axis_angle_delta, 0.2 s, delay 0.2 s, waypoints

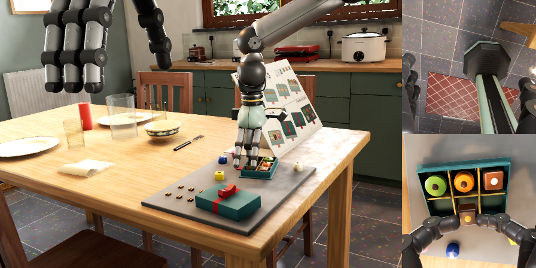R 520 -414 57, 1 1 -100, -10 99 1, 18, tips 0 -20 129, 23 92 137, 0 16 131, -23 93 137. L 424 237 388, 0 0 -100, 0 -100 0, 126, tips 0 76 145, 23 -74 147, 0 -74 147, -23 -74 147. Base. Camera 172 562 424, 44 -85 -28, -89 -44 -7

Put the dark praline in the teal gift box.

right position: 0.2 -0.1 -1.5; rotation: 0.15 -0.04 -0.99 0.1; gripper: 0.3; thumb: 0.0 0.2 -0.1; index: 0.0 0.0 0.0; middle: 0.0 -0.3 -0.1; ring: 0.0 0.1 -0.1
left position: 0.0 0.0 0.0; rotation: -0.30 -0.93 0.19 0.1
base: 0.0 0.0 0.0
